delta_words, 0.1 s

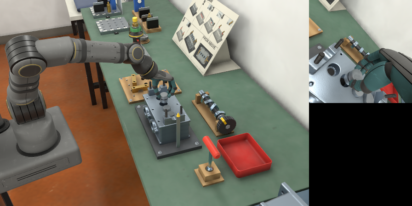R 6 657 960, 0 100 1, 95 0 30, 21, tips 13 23 105, 20 57 105, 5 56 105. Base. Camera 784, -2 59 81, 100 4 0

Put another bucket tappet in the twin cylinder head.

R left 1 down 4 tipaway 0 close 15t500515496i499494499m501493497
